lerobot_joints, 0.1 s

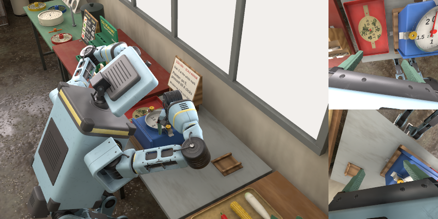R joints 141 41 -88 120 -68 95 36, 402 -150 253, -1 1 -100, -70 71 1, 110. L joints 137 56 -79 121 -69 106 -133, 407 251 276, 0 0 -100, -36 -93 0, 109. Torso joints 355. Base. Camera -245 -1228 1397, 38 68 -62, 86 -50 -2
{"right_j1.pos": 141.5, "right_j2.pos": 41.0, "right_j3.pos": -88.4, "right_j4.pos": 120.3, "right_j5.pos": -68.2, "right_j6.pos": 94.7, "right_j7.pos": 36.0, "right_grip.pos": 100, "left_j1.pos": 136.6, "left_j2.pos": 56.5, "left_j3.pos": -78.6, "left_j4.pos": 120.9, "left_j5.pos": -69.3, "left_j6.pos": 105.8, "left_j7.pos": -133.0, "left_grip.pos": 99, "t1.pos": 355.1, "forward.pos": 0.0, "left.pos": 0.0, "turn_left.pos": 0.0}

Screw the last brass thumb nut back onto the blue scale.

{"done": true}
